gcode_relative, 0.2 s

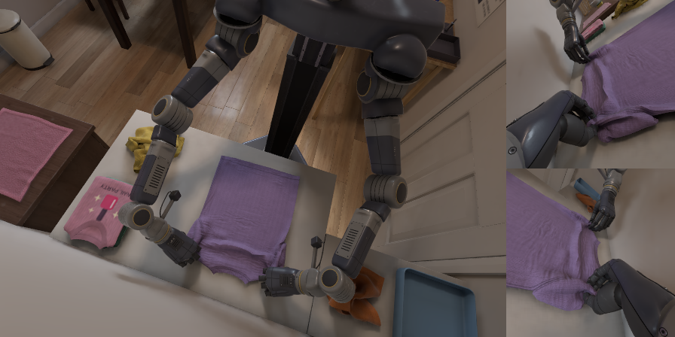R 639 -128 801, 1 6 -100, 21 98 7, 4, tips 16 39 123, 21 59 125, 4 58 125, -12 55 122, -28 58 109. L 616 148 800, 3 -6 -100, -34 94 -7, 5, tips 15 -38 123, 21 -59 125, 4 -59 125, -12 -56 122, -28 -59 109. Base. Camera 657 34 1615, -41 -9 -91, -37 92 7

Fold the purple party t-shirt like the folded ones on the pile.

T1 G91 G1 X-0.6 Y-6.0 Z-1.8 A0.0 B0.0 C0.0 S28.9
T1 M100 (thumb) -0.4 -12.4 0.2
T1 M100 (index) -0.4 10.1 0.0
T1 M100 (middle) -0.6 7.9 -0.6
T1 M100 (ring) 0.0 5.9 -1.1
T1 M100 (little) 0.3 4.2 0.0
T2 G91 G1 X-1.6 Y5.8 Z-0.5 A0.0 B0.0 C0.0 S30.0
T2 M100 (thumb) 0.3 11.5 -0.2
T2 M100 (index) 0.1 -10.7 -0.4
T2 M100 (middle) -0.6 -8.4 -0.6
T2 M100 (ring) 0.0 -4.9 -1.1
T2 M100 (little) 0.7 -6.0 -0.7
